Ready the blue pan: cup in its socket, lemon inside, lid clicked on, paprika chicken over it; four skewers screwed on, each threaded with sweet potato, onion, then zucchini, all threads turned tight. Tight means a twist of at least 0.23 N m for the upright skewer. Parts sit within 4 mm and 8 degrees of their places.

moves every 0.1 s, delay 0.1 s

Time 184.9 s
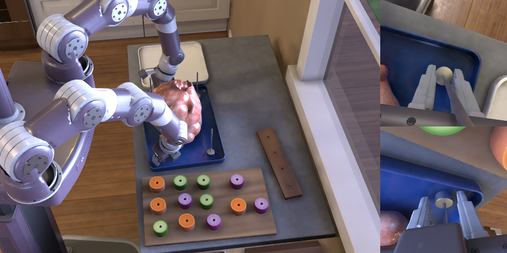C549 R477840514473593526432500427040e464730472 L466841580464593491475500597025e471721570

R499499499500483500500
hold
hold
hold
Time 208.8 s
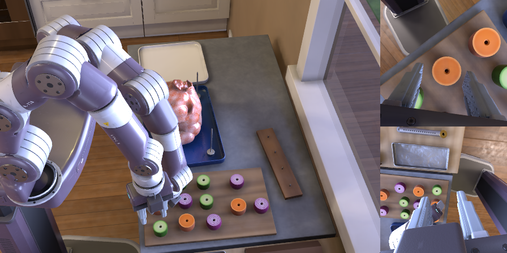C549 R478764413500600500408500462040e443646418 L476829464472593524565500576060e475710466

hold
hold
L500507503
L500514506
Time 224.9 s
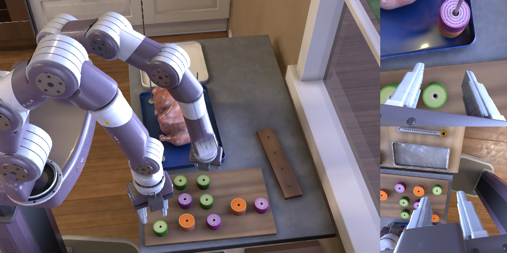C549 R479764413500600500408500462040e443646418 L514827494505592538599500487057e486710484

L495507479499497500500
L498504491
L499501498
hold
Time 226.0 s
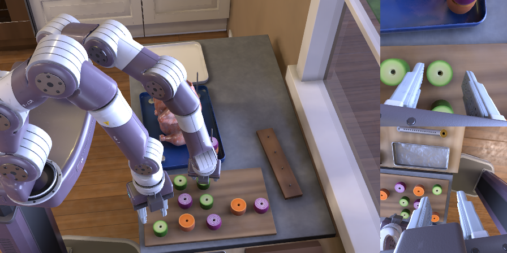C549 R478764414500600500408500462040e443646418 L513830489504593537599500490057e485713480

hold
L496507500500500501497
L494514500
L495515500
L498513500
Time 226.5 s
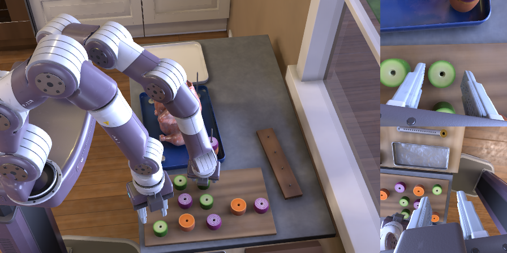C549 R478764414500600500408500462040e443646418 L511834489503593538599501490054e485717480

L499511501
L499509501
L499505501
hold
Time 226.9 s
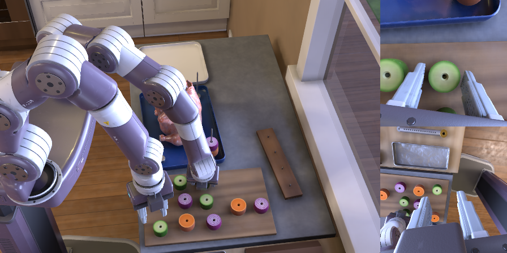C549 R478764414500600500408500462040e443646418 L511838489503593538599501490054e485721480

L500499500
hold
L499499500500500500497
hold
L499499501500500500497
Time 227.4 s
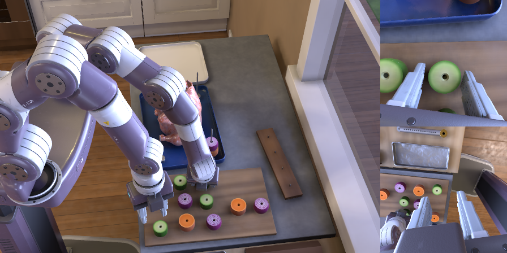C549 R478764414500600500408500462040e443646418 L511838489503593538599501490051e485721480

hold
L500499501500500500497
hold
L499499500500500499497
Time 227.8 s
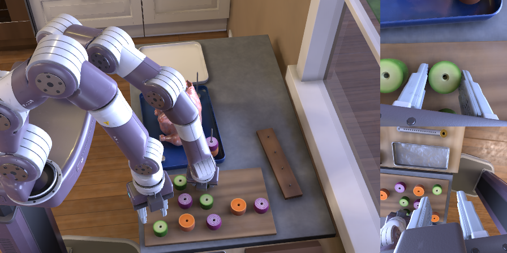C549 R478764414500600500408500462040e443646418 L511838489503593538599501490046e485721480

hold
L499499501500500500497
hold
L499497501
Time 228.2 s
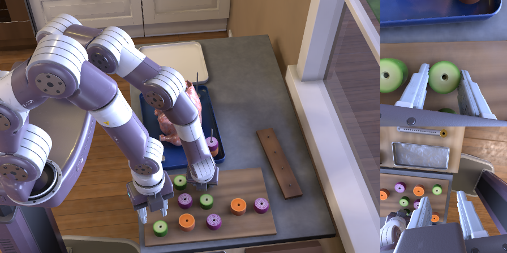C549 R478764413500600500408500462040e443646418 L511838489504593538599500490043e485721480

L499486500
L500473502499500499497
L502462513
L505455524500500500500
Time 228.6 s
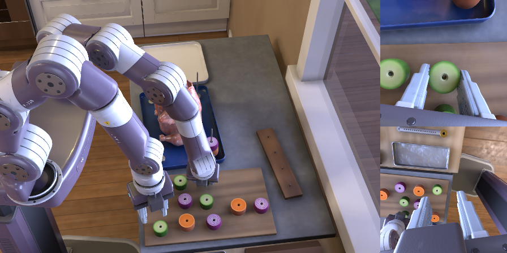C549 R478764413500600500408500462040e443646418 L512831489504593537599499489042e485711481

L507452533
L509454536
L508458534501501500500
L507463528
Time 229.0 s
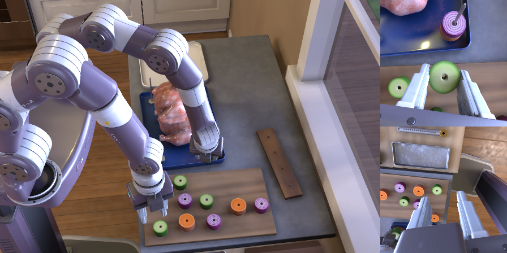C549 R478764414500600500408500462040e443646418 L515812502505593537599499489042e486692492

L505473521
L503483515
L501492509
hold
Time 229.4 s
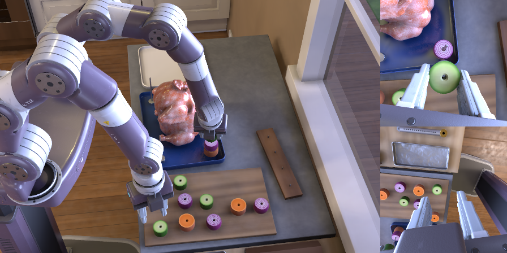C549 R478764414500600500408500462040e443646418 L517802510505593537599499488042e486685497

hold
hold
hold
L500500512500500501500
L501502523
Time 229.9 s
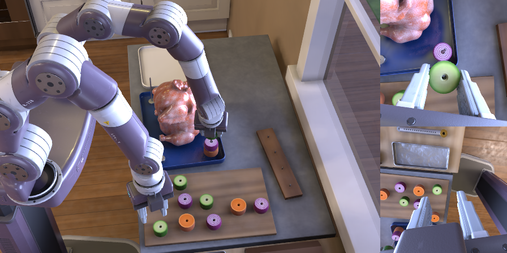C549 R478764414500600500408500462040e443646418 L517802511505593537599500488042e486685498

L501506525
L501510521
L500512512
L499513504
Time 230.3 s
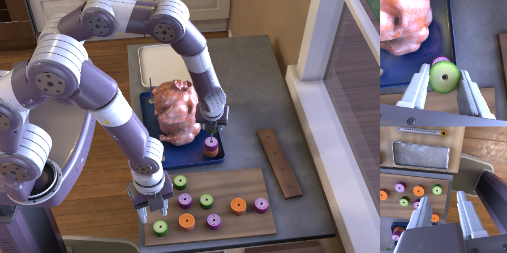C549 R478764414500600500408500462040e443646418 L518805521504593537599501488042e488689504

L499518500
L499524499
L499528500
L499527500
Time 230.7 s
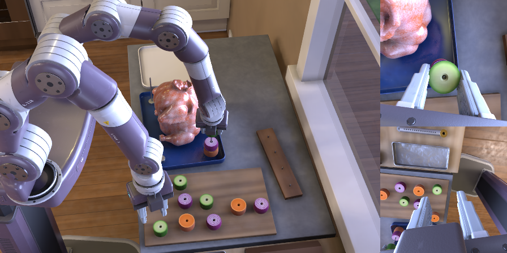C549 R478764414500600500408500462040e443646418 L518814521504593537599501489042e490698504

L499521500
L499514500
L499507500
hold
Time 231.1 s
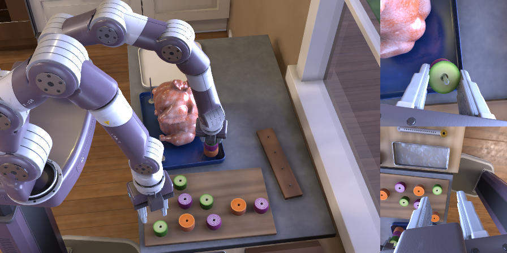C549 R478764414500600500408500462040e443646418 L518823521504593537599501489042e491705503

hold
hold
L499499500500500500518
hold
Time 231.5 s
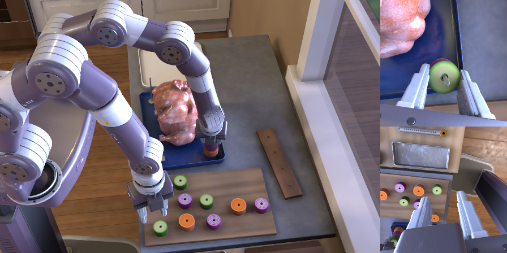C549 R478764414500600500408500462040e443646418 L518823521504593537599501488050e491705503

hold
hold
L499492500
L499479500500500499500
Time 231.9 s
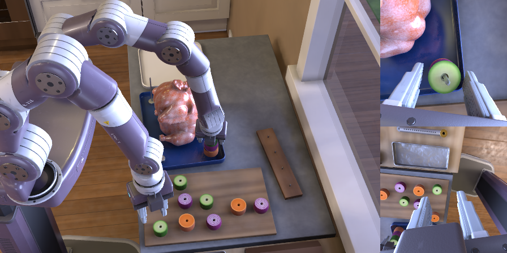C549 R478764414500600500408500462040e443646418 L518822521504593537599501488060e491704503

L495475492
L488483477500498500500
L480496464500497500500
L472508456500496500500
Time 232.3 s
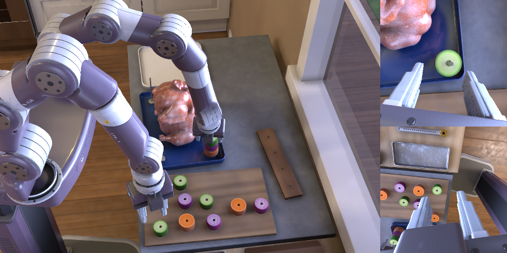C549 R478764414500600500408500462040e443646418 L514815512504593537600499490060e488697497

Re500500500 L465515454499495500500e491510461
L460518457499494501500
L454517463499494501500
L449515468499495500500
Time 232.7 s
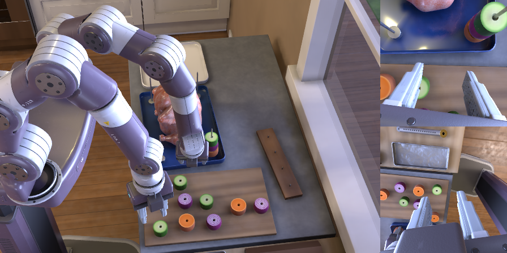C549 R478764413500600500408500462040e443646418 L498822494501593538600500498060e482701480

L448514476499496500500
L450513485499496501500
L458512492499497501500
L470510497499498501500
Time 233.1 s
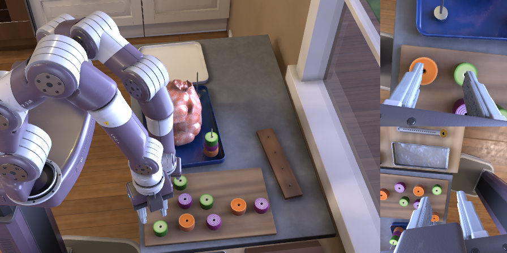C549 R478764413500600500408500462040e443646418 L478828487500593538600499503060e473705470

L482507500
hold
L498501501500499500500
hold
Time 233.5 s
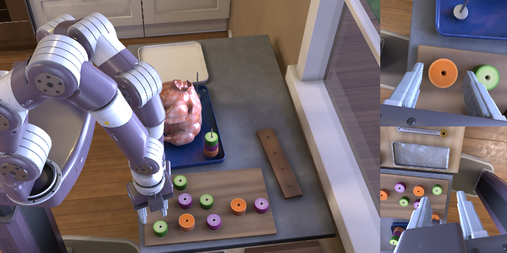C549 R479764413500600500408500462040e443646418 L474830486498593537600500505060e471707468

hold
L499507501
L499514501
L499515501
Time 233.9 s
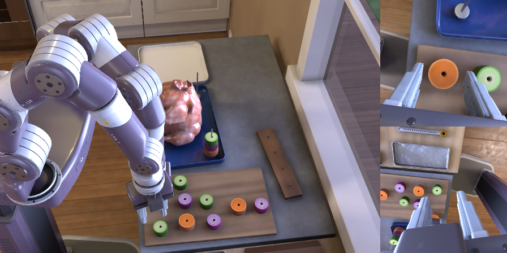C549 R478764413500600500408500462040e443646418 L474833487498593538600500505060e471710468

L500512501
L499510501
L499508500
hold
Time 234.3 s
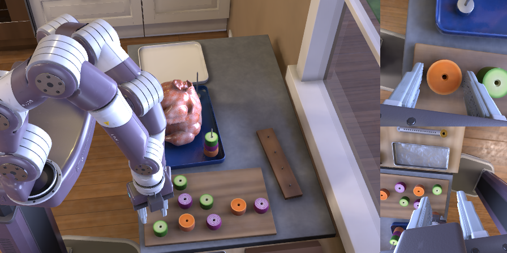C549 R478764413500600500408500462040e443646418 L474838487498593538600500505060e471715468

hold
hold
hold
L499500501500500500497
hold
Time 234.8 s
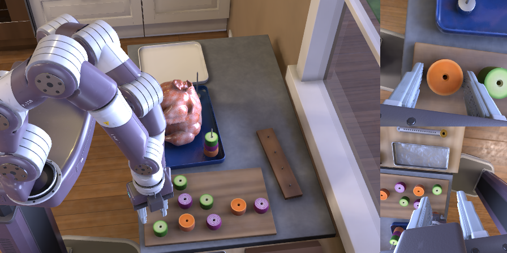C549 R478764413500600500408500462040e443646418 L474838487498593538600500505057e471715468

L500499501500500500497
hold
L499499501499500500497
hold
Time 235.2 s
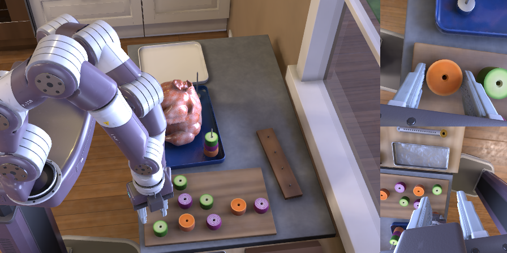C549 R478764413500600500408500462040e443646418 L474838487498593537600500505051e471715468

L499500500500500500497
hold
hold
hold
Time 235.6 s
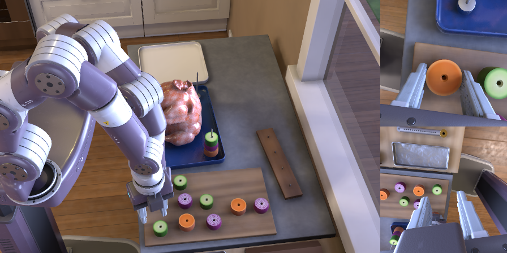C549 R478764414500600500408500462040e443646418 L474838487498593537600500505050e471715468

L500492501
L500479501500499500500
L502467508500493500500
L508458520500484501500
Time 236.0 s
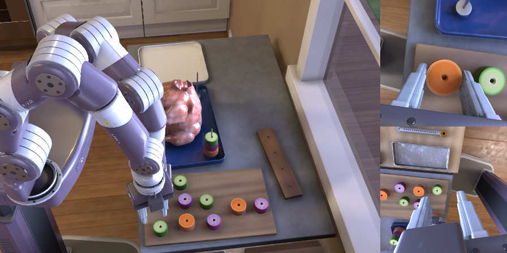C549 R478764413500600500408500462040e443646418 L475830487497593537600500509050e472707470

L514454530500476501500
L517455535500472500500
L516457535501472500500
L513460532501475501500
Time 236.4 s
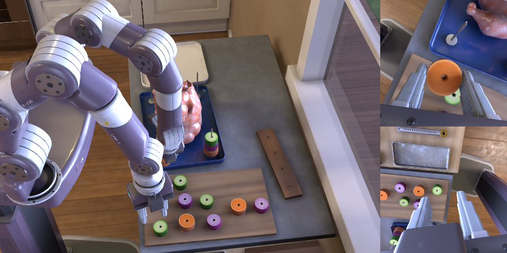C549 R479764414500600500408500462040e443646418 L481811500483593533589500545050e481689486

L510468526501481501500
L508479519501488500500
L505488512501494500500
hold
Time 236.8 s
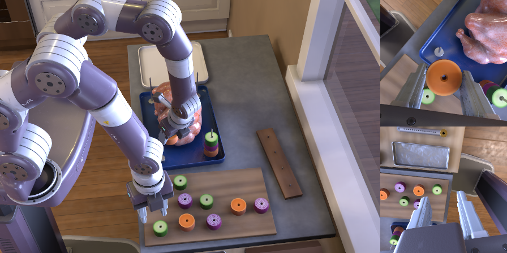C549 R478764414500600500408500462040e443646418 L485802509477593529579501562050e483681497

hold
hold
hold
L490500506
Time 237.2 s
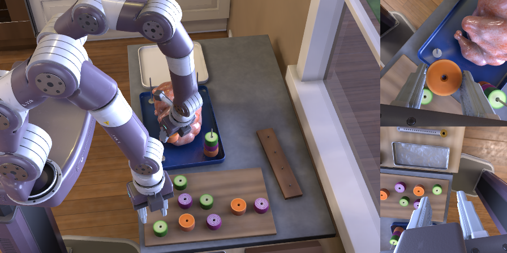C549 R478764414500600500408500462040e443646418 L485801509476593529579500562050e483680497

L481501512
L477503513
L479506511
L487510507
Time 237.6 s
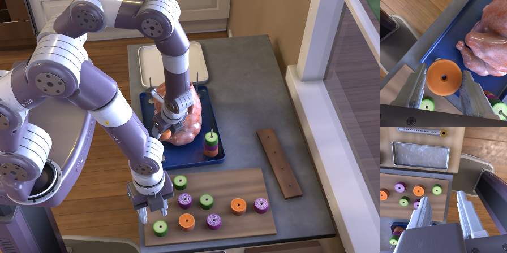C549 R478764414500600500408500462040e443646418 L477803514476593529579500562050e482681499

L496513503
L499516501
L499519500
L499526500
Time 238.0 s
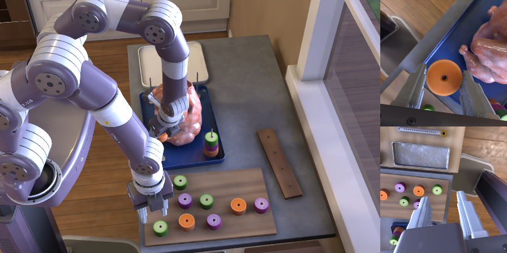C549 R479764414500600500408500462040e443646418 L476810514476593529579501562050e484688499

L500533500500500499500
L500537500
L499536500
L499532500
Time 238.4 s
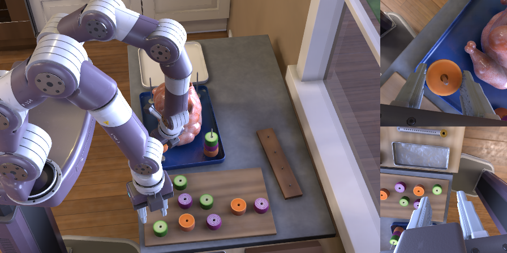C549 R478764414500600500408500462040e443646418 L476826514476592530578500562050e486703498

L499527500
L499521500
L499514500
L500507500
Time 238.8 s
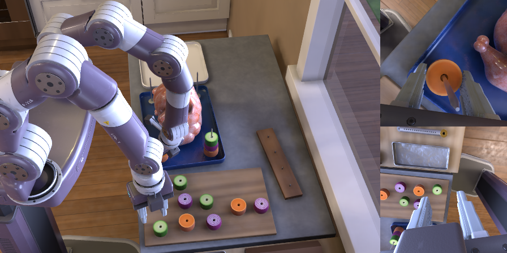C549 R478764414500600500408500462040e443646418 L476835514476593530579500562050e487712498

hold
hold
hold
hold
L499499500500500500510
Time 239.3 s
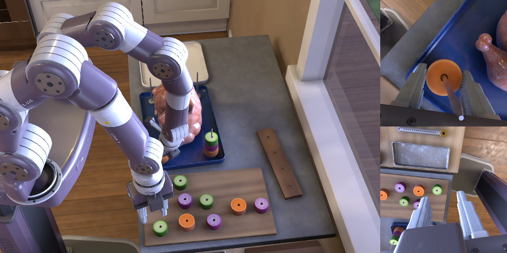C549 R478764414500600500408500462040e443646418 L476836514477593530579500562050e487713498

hold
hold
hold
L499492500
L499480500
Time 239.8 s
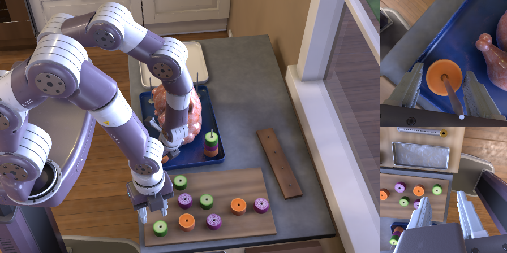C549 R478764414500600500408500462040e443646418 L476836514477593530579500562060e487712498

L500471497500497500500
L503468492500492500500
L508477481500485500500
L515492467500476500500
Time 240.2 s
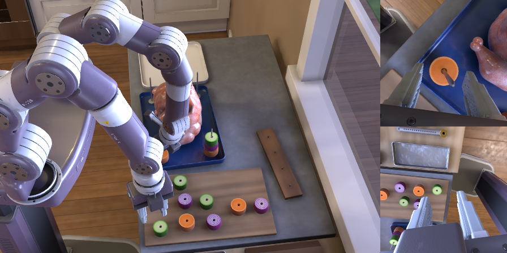C549 R478764414500600500408500462040e443646418 L478824512475593528573499568060e487701496

L519503457499469501500
L520507452499466501500
L520506452499465500500
L520505453498464500500
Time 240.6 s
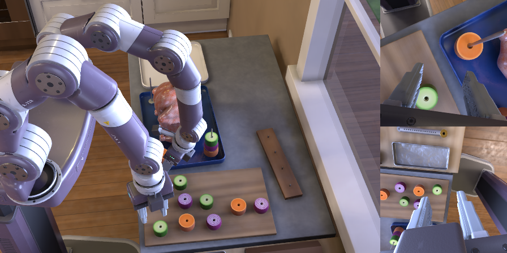C549 R479764414500600500408500462040e443646418 L486825494465593515537499593060e489705491

L519504455498467500500
L518503457498471500500
L515504465499478500500
L511505476499486500500
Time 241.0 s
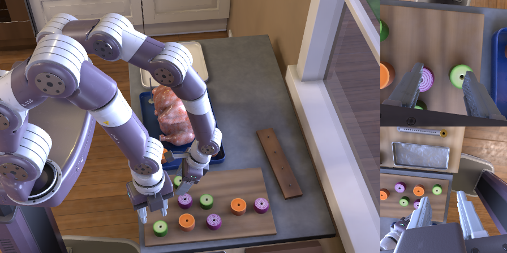C549 R478764414500600500408500462040e443646418 L494827475462593497492500600060e489711487

L506505486499492499500
L502502494
hold
hold
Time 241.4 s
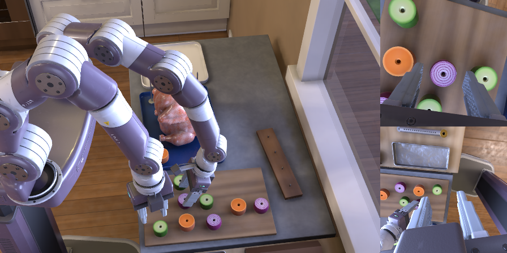C549 R478764414500600500408500462040e443646418 L496829470463593494482500598060e489713486

L499508502
L499516502500500501500
L499517502
L500514501
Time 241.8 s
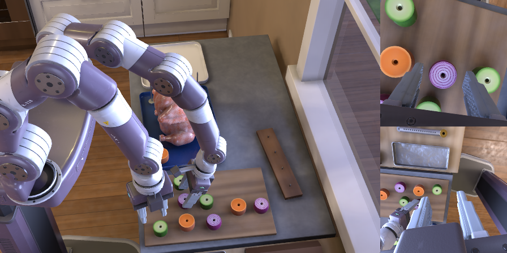C549 R478764414500600500408500462040e443646418 L496833470462592494482500598060e489719487

L499512501
L499510500
L499505500
hold
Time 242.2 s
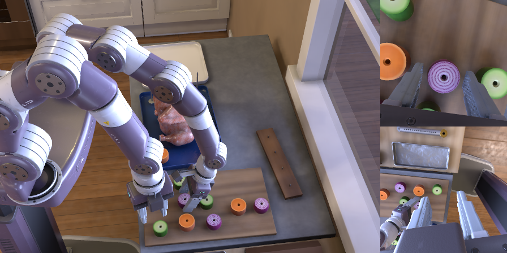C549 R478764414500600500408500462040e443646418 L496838470462592494482500598060e488724487

L499500501
hold
L499499501499500500497
hold
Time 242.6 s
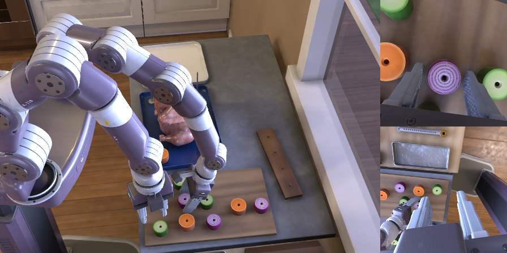C549 R478764414500600500408500462040e443646418 L496839470463593493482500598060e488724487

hold
L499499500500500500497
hold
L499499500500500499497
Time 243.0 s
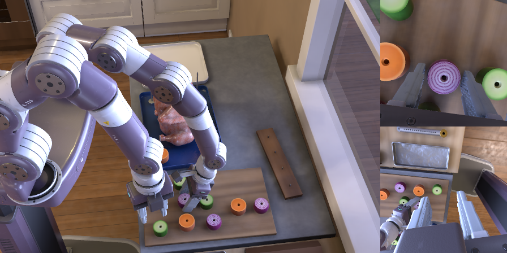C549 R478764414500600500408500462040e443646418 L496838470462592493482501598054e488724487

hold
L499499501500500500497
hold
L500500501500500500497
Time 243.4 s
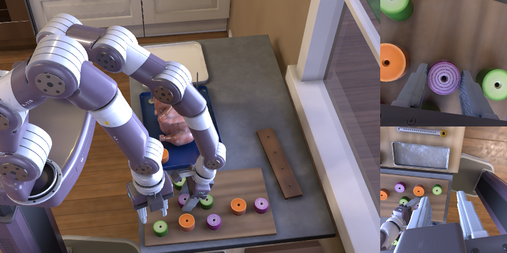C549 R478764414500600500408500462040e443646418 L496838470463593493482501598048e488723487

hold
hold
L499497500500500500497
L499485501
